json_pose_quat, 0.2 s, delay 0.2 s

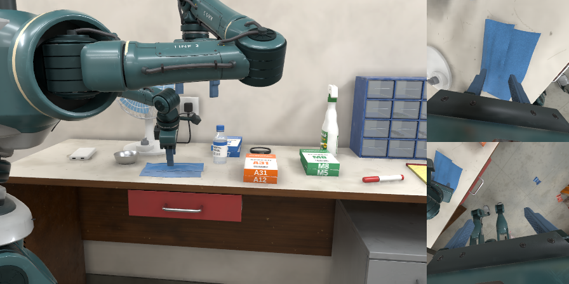R 379 -172 395, 0 0 -100, 0 -100 0, 110. L 500 70 161, 30 28 -91, -66 -62 -41, 49. Base. Camera -247 -827 469, 71 67 -22, 69 -72 1
{"right": {"position": [0.379, -0.172, 0.395], "rotation": [0.000, 1.000, 0.000, 0.001], "gripper": 0.110}, "left": {"position": [0.500, 0.070, 0.161], "rotation": [0.194, -0.897, 0.389, -0.084], "gripper": 0.049}, "base": [0.000, 0.000, 0.000]}

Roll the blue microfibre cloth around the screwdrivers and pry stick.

{"right": {"position": [0.380, -0.172, 0.395]}, "left": {"position": [0.541, 0.092, 0.165], "rotation": [0.026, -0.917, 0.397, -0.011], "gripper": 0.058}}
